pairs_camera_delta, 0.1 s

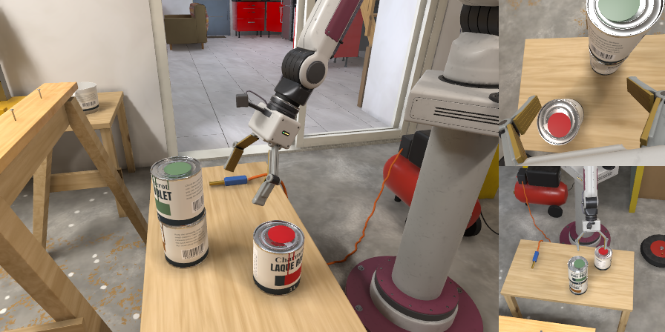R -18 44 721, -46 86 21, -42 -42 80, 144. Camera 1092, 0 -89 -46

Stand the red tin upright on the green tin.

position x=+46 y=+41 z=-4 rotation rx=+0.0 ry=-2.7 rz=-1.4
